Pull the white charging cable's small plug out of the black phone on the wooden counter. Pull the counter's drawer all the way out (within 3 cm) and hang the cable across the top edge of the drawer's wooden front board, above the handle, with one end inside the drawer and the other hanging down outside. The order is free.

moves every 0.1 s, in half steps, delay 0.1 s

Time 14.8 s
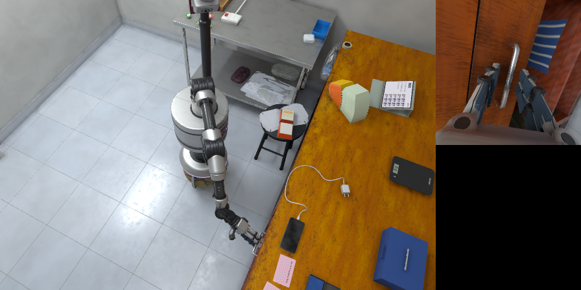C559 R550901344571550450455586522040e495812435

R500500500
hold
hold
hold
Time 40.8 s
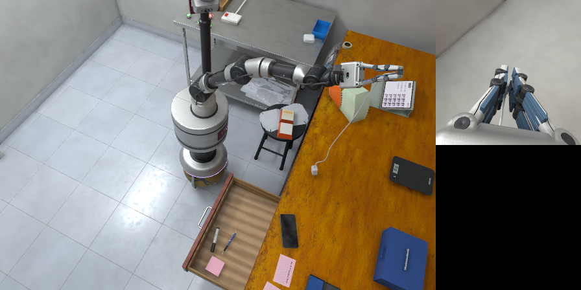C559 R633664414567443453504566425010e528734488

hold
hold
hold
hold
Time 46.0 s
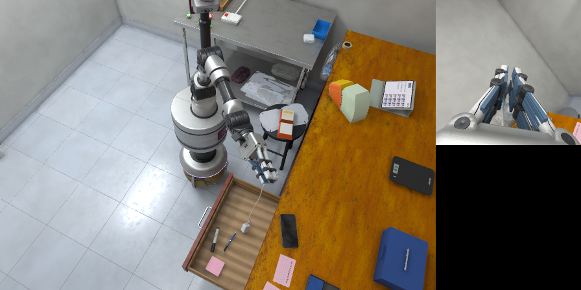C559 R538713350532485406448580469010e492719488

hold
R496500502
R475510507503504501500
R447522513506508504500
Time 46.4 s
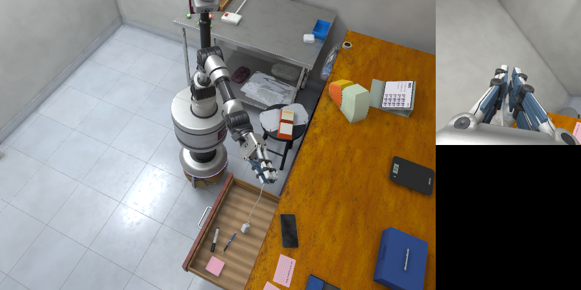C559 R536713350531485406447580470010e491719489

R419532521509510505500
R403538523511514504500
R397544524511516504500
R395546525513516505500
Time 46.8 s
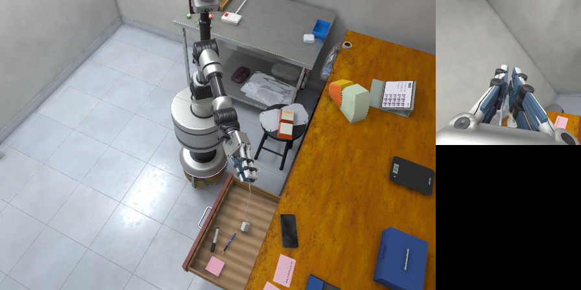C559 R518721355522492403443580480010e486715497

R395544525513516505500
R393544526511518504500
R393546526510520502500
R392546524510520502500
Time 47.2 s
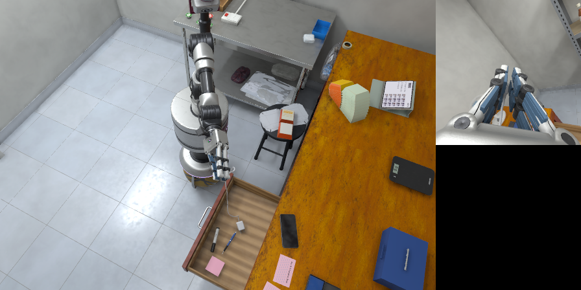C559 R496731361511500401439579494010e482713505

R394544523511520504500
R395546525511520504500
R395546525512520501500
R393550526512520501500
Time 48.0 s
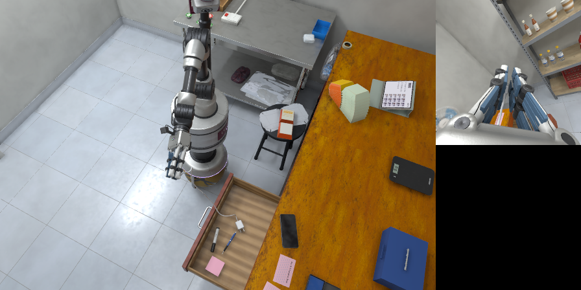C559 R455750371486514402438576520010e478713510

R403564528514518502500
R403566528514518502500
R407568528514516502500
R412572528515514504500
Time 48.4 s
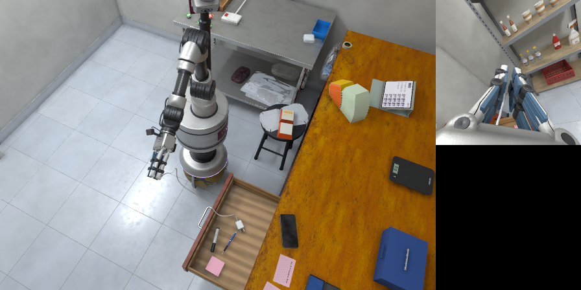C559 R436763377474523406440572534010e476713509

R413574530517514503500
R415578529516512502500
R418578528516512502500
R420582527518510501500
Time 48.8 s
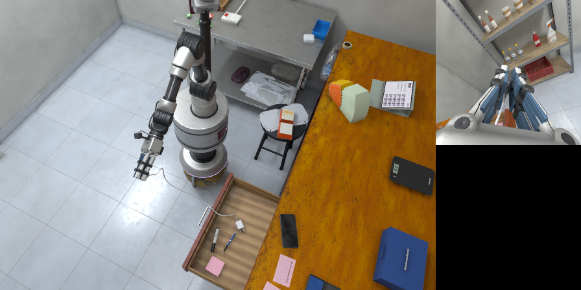C559 R418779384466533412442567547010e472714503

R424586525518510501500
R427588524517508499500
R431590522517506499500
R433592521516506497500
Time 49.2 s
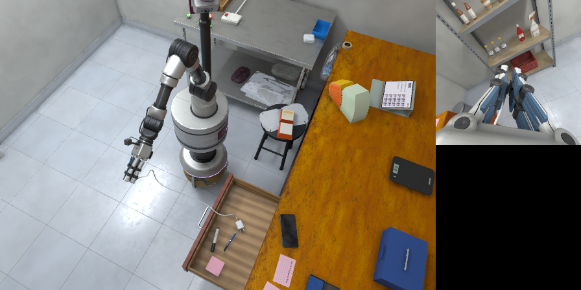C559 R402797389461543419445560558010e464717496

R435596522516506497500
R441598520515506495500
R444600516515504495500
R446602515515502495500
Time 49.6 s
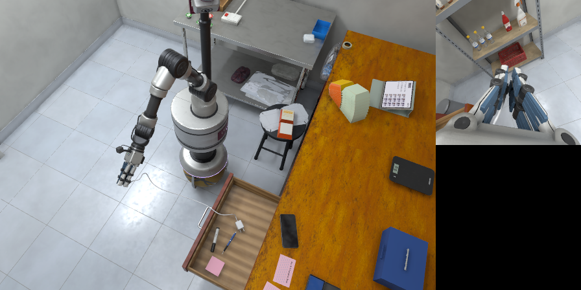C559 R388820393460555426449554568010e450726485

R449604514514502496500
R454602514514502496500
R460606513513500494500
R465610511513498494500
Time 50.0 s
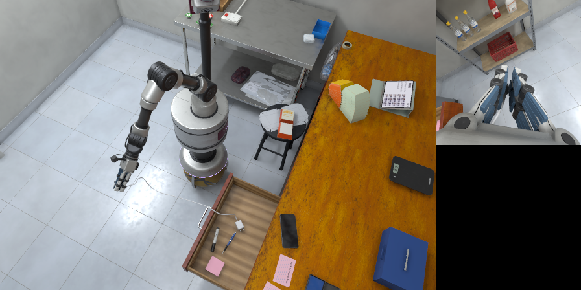C559 R378842396462563433452549573010e438737477

R479612507511496495500
R493612503511494495500
R508614499512492492500
R522612495512492492500
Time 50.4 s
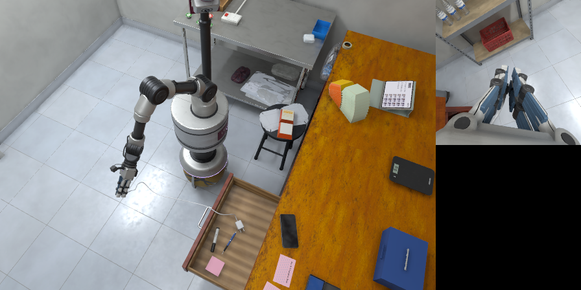C559 R375866397467570437451545575010e428752469

R540608491510490493500
R552602488510486493500
R562596486509484491500
R570592484509484491500
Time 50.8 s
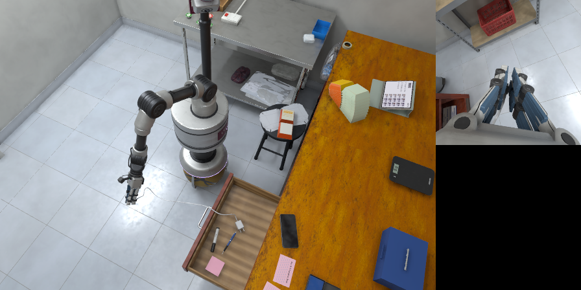C559 R385887394477576439446542573010e425766461

R573590483510484493500
R573588483508484494500
R573586483506484495500
R573586483506484495500
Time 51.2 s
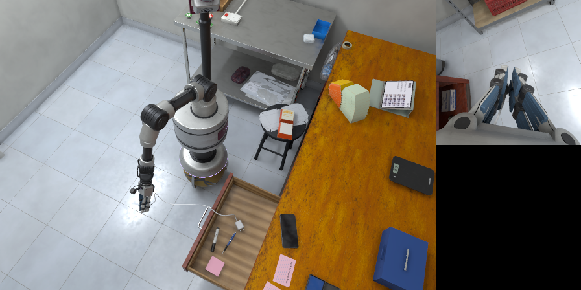C559 R400906390487581442440540569010e428779453

R573588483507484497500
R573588483505484498500
R574588485504482498500
R573586483504482498500
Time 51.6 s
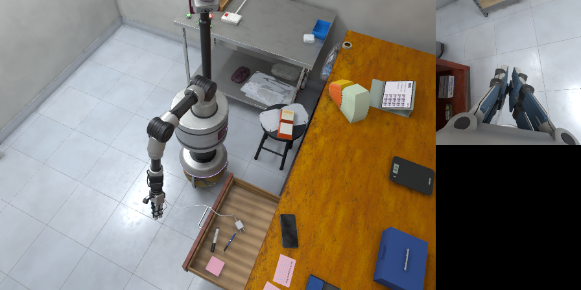C559 R414923387495583445434539564010e432790448

R574586485502482499500
R573586483502482499500
R572586485500482500500
R574586485498482501500
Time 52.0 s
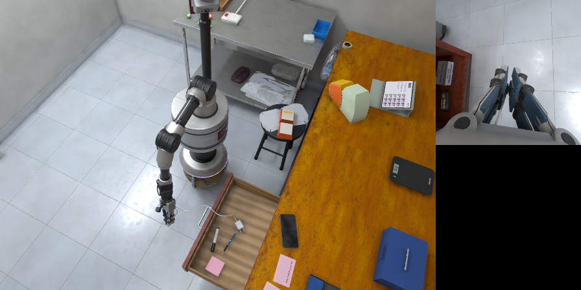C559 R431943383503584446425538554010e441812442

R576588484496482502500
R573584483494482501500
R572584485492482501500
R569580487491484504500
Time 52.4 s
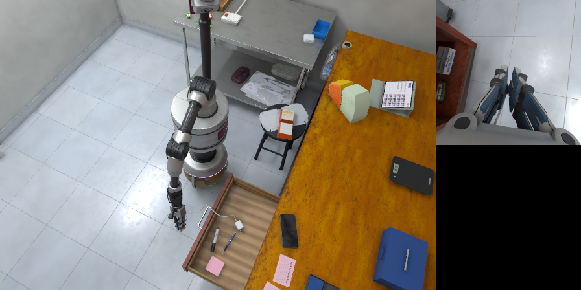C559 R447961380510582444418539543010e451832444

R557562490491486504500
R541544493493490503500
R520522496
R507508497497498499500
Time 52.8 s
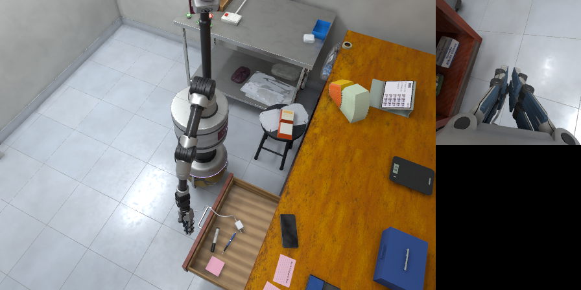C559 R456972378512580441414538535010e458845448

hold
R498500501500500500500
hold
hold
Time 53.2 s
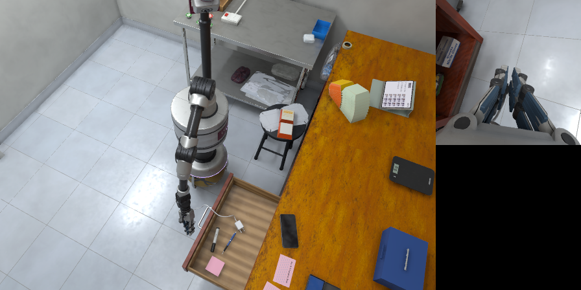C559 R456972378513580441414539534010e458846448

hold
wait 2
R503510512502500499500
R505518526505500498500
R507526536507500497500
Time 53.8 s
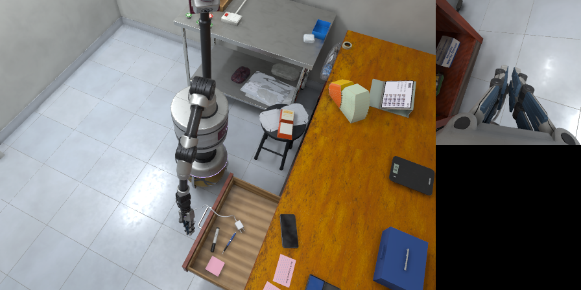C559 R456973380513580442415539535010e458846449

R507524536505500498500
R508524533506500499500
R506520528506500499500
hold
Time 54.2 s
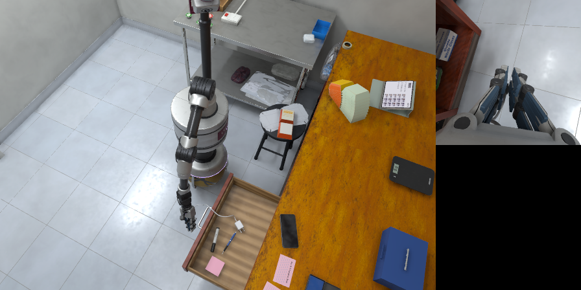C559 R458977386514582445415539536010e458848450

R501504506
hold
hold
hold
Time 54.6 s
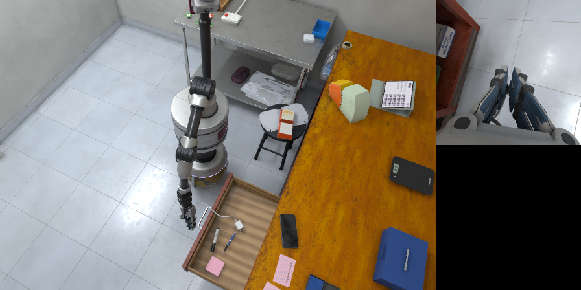C559 R458979388514583447415538537010e458849450

R500498500500502500530
hold
hold
hold
hold
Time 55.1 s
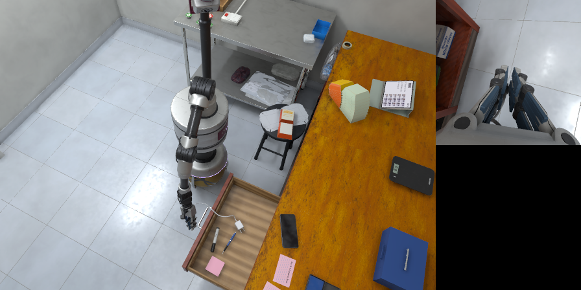C559 R458979388514583446416538538010e458848450

hold
hold
hold
hold
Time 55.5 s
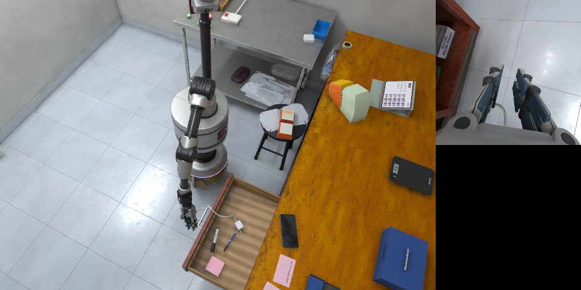C559 R458979388514583446416538538031e458848450

hold
R489492505502502499500
R467478515505506498500
R443458525509512496500
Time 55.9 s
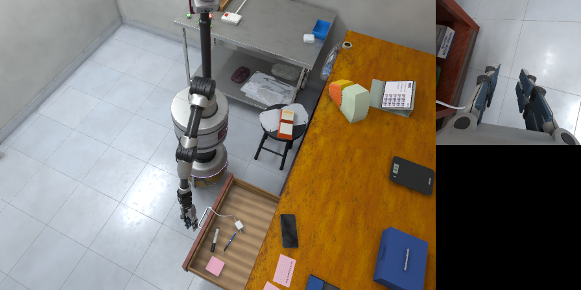C559 R457978389513584447416538539040e455845449

R428440534513516494500
R423426539514518496500
R425416538512518497500
R430414535509518496500
